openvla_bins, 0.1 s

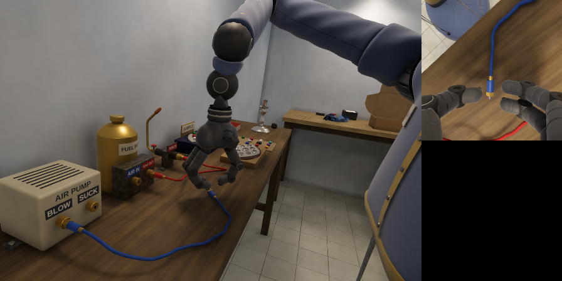R 5 119 670, -9 96 27, -91 4 -42, 28, tips 0 -26 158, 15 24 160, -15 24 160. Base. Camera 1136, 9 -96 -28

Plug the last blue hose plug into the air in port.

128 129 128 128 128 128 47 128 128 128 128 128 128 128 128 128 128 128 128
